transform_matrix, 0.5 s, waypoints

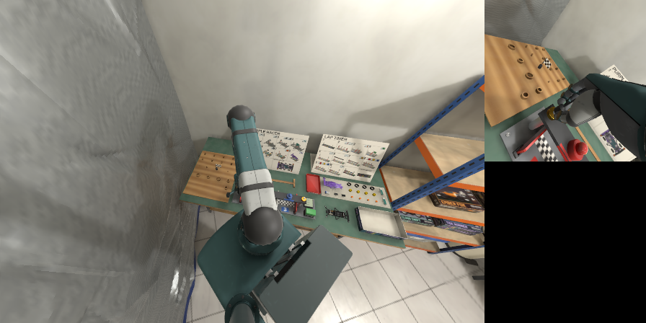R 383 -171 150, 10 -6 -99, 86 -49 12, 13, tips 15 33 125, 24 61 125, 7 60 125. Base. Camera -4 125 1053, 45 -38 -81, -65 -76 0
matrix: 0.497 0.862 0.100 0.383 0.867 -0.493 -0.064 -0.171 -0.006 0.118 -0.993 0.150; gripper: 0.013; thumb: 0.015 0.033 0.125; index: 0.024 0.061 0.125; middle: 0.007 0.060 0.125
base: 0.000 0.000 0.000

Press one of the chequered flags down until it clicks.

matrix: 0.494 0.863 0.101 0.383 0.869 -0.490 -0.063 -0.171 -0.005 0.118 -0.993 0.150; gripper: 0.029; thumb: 0.015 0.025 0.125; index: 0.024 0.068 0.125; middle: 0.007 0.069 0.125
